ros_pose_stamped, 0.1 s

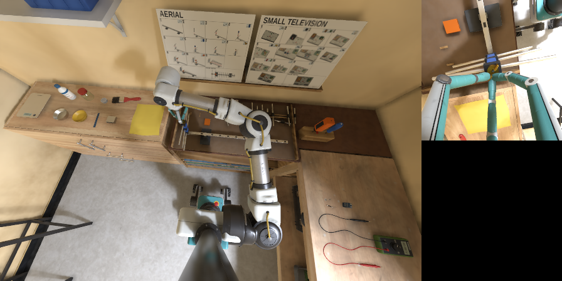R 544 215 227, -2 3 -100, -74 67 4, 1, tips 0 -10 198, 5 3 200, -4 3 199. Base. Camera 163 4 933, 36 4 -93, 10 -99 0
pose: {position: {x: 0.5441, y: 0.2151, z: 0.2266}, orientation: {x: 0.408, y: -0.913, z: -0.019, w: 0.003}}
gripper: {position: 0.0013}
thumb: {thumb_x: 0.0000, thumb_y: -0.0099, thumb_z: 0.1980}
index: {index_x: 0.0045, index_y: 0.0034, index_z: 0.1996}
middle: {middle_x: -0.0045, middle_y: 0.0034, middle_z: 0.1993}
base: {forward: 0.0000, left: 0.0000, turn_left: 0.000}

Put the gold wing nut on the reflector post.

pose: {position: {x: 0.5463, y: 0.2134, z: 0.2258}, orientation: {x: 0.268, y: -0.963, z: -0.017, w: 0.006}}
gripper: {position: 0.0028}
thumb: {thumb_x: 0.0000, thumb_y: -0.0109, thumb_z: 0.1980}
index: {index_x: 0.0055, index_y: 0.0044, index_z: 0.1996}
middle: {middle_x: -0.0055, middle_y: 0.0044, middle_z: 0.1993}
base: {forward: 0.0000, left: 0.0001, turn_left: 0.000}
